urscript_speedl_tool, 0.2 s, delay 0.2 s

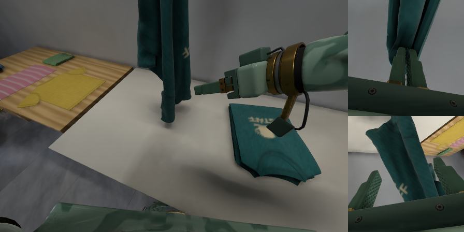R 96 179 236, -52 62 59, -82 -18 -54, 82. L -43 -264 389, 58 43 69, -76 0 65, 5. Base. Camera 486, 0 78 62, 100 0 0

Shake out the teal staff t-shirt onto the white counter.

speedl(in_tool([-0.056, 0.004, -0.046, -0.06, -0.04, 0.42]), a=5) # right
rq_move(65) # right
speedl(in_tool([0.000, 0.000, 0.000, 0.00, 0.00, 0.00]), a=5) # left
rq_move(255) # left
set_base([0.000, 0.000, 0.00])
